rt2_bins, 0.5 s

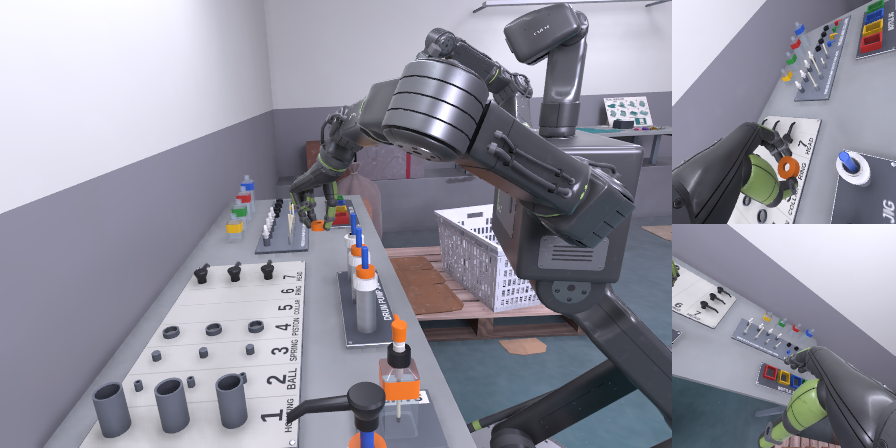R 328 -345 334, 0 0 -100, 100 0 0, 96, tips 15 -12 123, 21 106 124, 4 106 125, -13 107 122, -28 104 102. L 479 66 156, 0 1 -100, -88 48 0, 27, tips 15 -25 124, 24 -67 125, 6 -67 125, -10 -42 56, -22 -41 51. Base. Camera 281 833 413, 20 -93 -31, -98 -19 -4

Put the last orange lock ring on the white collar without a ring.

0 127 128 128 128 128 128 0 128 128 128 128 128 128 128 128 128 128 128 128 128 128 128 80 88 147 128 127 128 223 128 128 128 128 128 128 128 128 128 128 128 128 128 128 128 128 128 128
